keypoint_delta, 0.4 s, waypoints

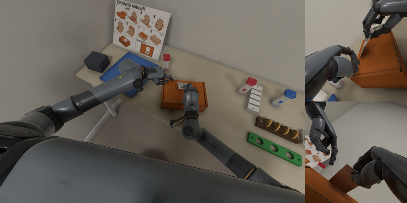R 173 532 381, 11 41 91, -3 -91 41, 0, tips 17 40 122, 24 53 123, 6 52 124, -14 43 57. L 48 558 435, 27 96 11, -88 29 -37, 0, tips 35 -78 94, 30 -110 121, 6 -40 65, -13 -38 59. Base. Camera 671, 0 87 50, 100 0 0

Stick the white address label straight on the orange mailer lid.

R499526487500501501500501501t502509497i499493497m500495498r500500500 L500500500t500500500i500499500m500500500r500500501 B500500500
